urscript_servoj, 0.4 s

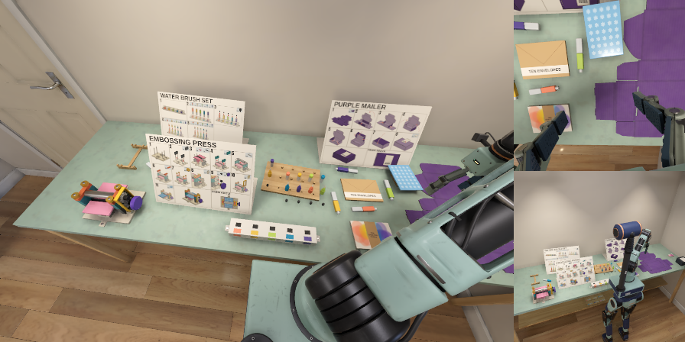R joints 57 48 10 72 -7 62 -61, 406 -470 190, 0 3 -100, 23 -97 -3, 118. Torso joints 426. Base. Head 6 53. Camera -7 142 754, 60 6 -80, 11 -99 0
servoj([1.0031, 0.8420, 0.1687, 1.2628, -0.1189, 1.0735, -1.0671])
rq_move(36)
set_torso([0.426])
set_base([0.000, 0.000, 0.0000])
set_head([0.1059, 0.9263])

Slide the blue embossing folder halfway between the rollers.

servoj([0.8450, 1.1543, 0.1201, 0.7848, -0.1186, 1.2031, -0.8691])
